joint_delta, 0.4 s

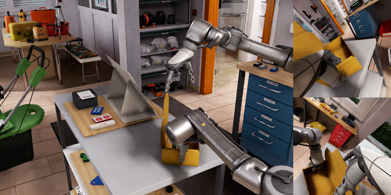R joints 98 44 -65 98 83 -78 47, 676 -7 293, -9 -4 -100, 86 49 -10, 73, tips 9 -10 133, 16 111 134, 7 47 80, -11 43 71. L joints 57 45 -44 95 95 -72 -37, 660 113 31, 0 -6 -100, -3 100 -6, 3, tips 18 -44 132, 26 -62 134, 6 -64 134, -11 -65 131. Torso joints 660. Base. Camera 664 1046 692, 13 -91 -39, -99 -13 -2

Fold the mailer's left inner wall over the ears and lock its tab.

R494531502638502492586501t500501501i500501500m500500500r500500501 L502494497493496502498497t501469483i496519492m500510496r500506498 B500500500
